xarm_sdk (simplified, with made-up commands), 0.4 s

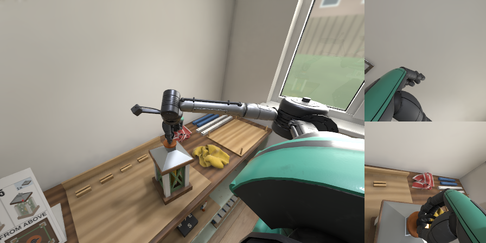R 445 -355 303, 0 0 -100, 74 -67 0, 13, tips 14 31 124, 24 58 125, 6 60 125, -10 42 56, -22 42 51. L 465 295 645, 22 -97 2, -97 -22 -9, 96, tips 15 12 123, 21 -106 124, 4 -106 125, -13 -107 122, -28 -104 102. Base. Head -44 30. Camera 69 -63 656, 62 -60 -50, -69 -72 1
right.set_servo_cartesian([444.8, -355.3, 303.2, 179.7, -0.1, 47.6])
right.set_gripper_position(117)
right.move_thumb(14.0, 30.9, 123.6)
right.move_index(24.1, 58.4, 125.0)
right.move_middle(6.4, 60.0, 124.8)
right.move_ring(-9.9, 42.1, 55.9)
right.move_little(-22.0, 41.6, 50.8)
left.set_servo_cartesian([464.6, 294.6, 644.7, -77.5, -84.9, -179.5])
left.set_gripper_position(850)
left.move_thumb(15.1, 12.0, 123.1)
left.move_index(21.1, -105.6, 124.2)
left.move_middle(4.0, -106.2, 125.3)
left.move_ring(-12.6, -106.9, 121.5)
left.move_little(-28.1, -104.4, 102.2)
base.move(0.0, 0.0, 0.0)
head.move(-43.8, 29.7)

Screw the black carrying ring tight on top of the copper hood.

right.set_servo_cartesian([443.5, -355.8, 303.8, 179.9, 0.8, 15.4])
right.set_gripper_position(0)
right.move_thumb(16.9, 48.0, 117.9)
right.move_index(22.0, 49.0, 121.7)
right.move_middle(6.0, 52.3, 121.5)
right.move_ring(-10.0, 41.9, 56.4)
right.move_little(-21.4, 41.1, 51.5)
left.set_servo_cartesian([464.7, 294.9, 644.5, -76.9, -85.0, -180.1])
base.move(0.0, -0.1, 0.0)
head.move(-43.7, 29.7)
